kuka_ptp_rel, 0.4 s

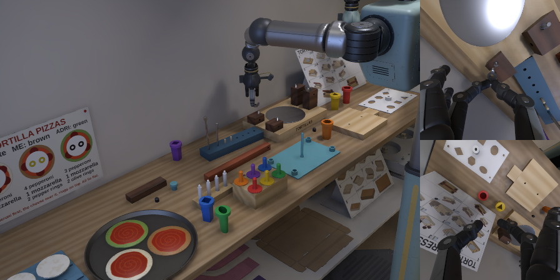R joints 135 56 -130 112 -80 21 9, 476 -353 322, 0 0 -100, -64 77 0, 25, tips 0 -22 144, 23 101 131, 0 21 146, -23 98 133. L joints 92 15 -112 64 -66 10 95, 656 118 132, 6 -6 -100, -69 72 -8, 0, tips 0 10 144, 23 -78 145, 0 -5 146, -23 -78 145. Torso joints 873. Base. Camera -651 1466 949, 68 -56 -47, -67 -74 -8

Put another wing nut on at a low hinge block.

R: GRIP(26.0)
L: PTP_REL {A1 -0.22, A2 0.33, A3 0.20, A4 0.63, A5 -0.03, A6 -0.51, A7 0.71}
